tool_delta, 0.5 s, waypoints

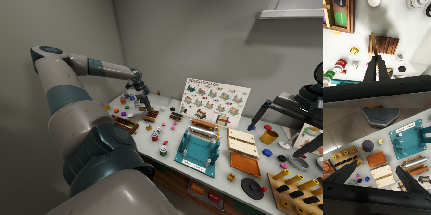R 407 340 239, 0 100 0, -58 0 81, 128. L -91 493 613, 27 96 -1, 8 -1 100, 7. Base. Head 55 38. Camera 606, 0 62 78, 100 0 0

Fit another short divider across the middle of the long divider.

R500500500500500500500 L602457459479497433493 B500500500
